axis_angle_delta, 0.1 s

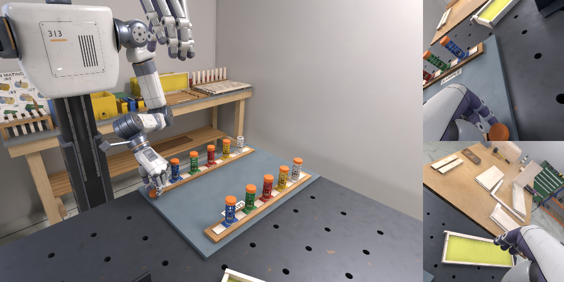R 633 30 1337, 0 0 -100, 100 0 0, 96, tips 15 -12 123, 21 106 124, 4 106 125, -13 107 122, -28 104 102. L 426 71 891, 0 -1 -100, -97 -25 0, 11, tips 15 -28 125, 15 -66 126, 6 -44 74, -10 -40 65, -21 -40 59. Base. Camera 1039 -214 1378, -69 59 -43, 65 76 1

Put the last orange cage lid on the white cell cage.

right position: 0.0 0.0 0.0; thumb: 0.0 0.0 0.0
left position: 0.0 0.0 1.2; gripper: 0.0; thumb: 0.5 -4.2 -2.2; index: 0.8 4.0 -2.2; middle: 0.0 0.0 -0.2; ring: 0.0 0.0 -0.3; little: 0.0 0.0 -0.3
base: 0.0 0.0 0.0
